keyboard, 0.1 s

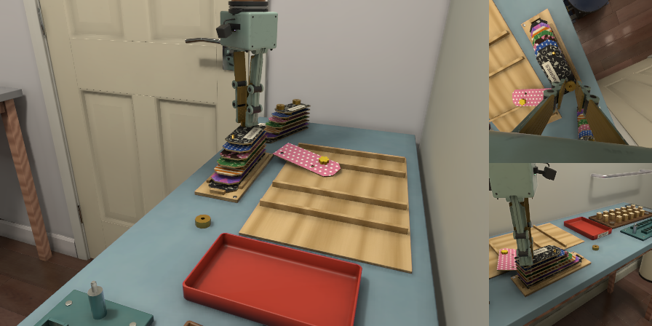R 8 271 903, 0 100 0, -58 0 81, 27. Camera 1302, 0 41 91, 100 -1 0

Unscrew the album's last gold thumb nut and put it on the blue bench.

> q9 x10
